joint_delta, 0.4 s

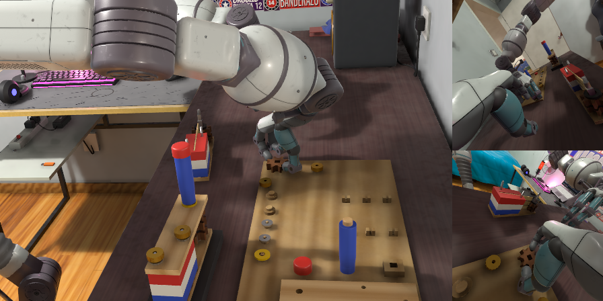R joints 116 16 -121 67 146 -59 -96, 752 31 13, 0 -1 -100, -52 85 -1, 29, tips 24 24 133, 25 92 135, 9 54 93. L joints 73 54 -52 90 123 -58 -70, 725 207 100, 8 -42 -90, -15 89 -43, 60, tips 21 -18 153, 30 -98 154, 6 -99 154. Torso joints 453. Base. Camera 666 -1069 634, -2 89 -46, 100 -2 -10

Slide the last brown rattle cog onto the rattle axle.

R482510536501460488519501t500500500i500500500m500500500 L500500500500500500500499t500500500i500500500m500501500 B500500500
